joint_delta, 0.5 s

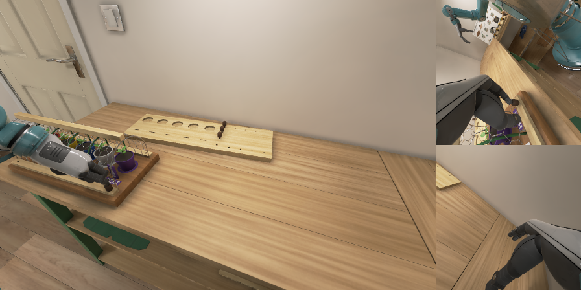R joints 89 54 -28 118 70 -115 43, 502 -309 239, 0 0 -100, 100 0 0, 96, tips 15 -12 123, 21 106 124, 4 106 125. L joints 121 120 -97 121 119 -73 -83, 343 447 70, 34 8 -94, -24 97 0, 15, tips 15 -25 124, 15 -67 125, 6 -43 74. Torso joints 172. Base. Head 27 37. Camera 206 39 418, 71 37 -61, 46 -89 0

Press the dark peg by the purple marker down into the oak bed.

R505496497498498497501500t500500500 L510501469495486509489501t500500500i500499501m500500500 T499 B500500500 E499500
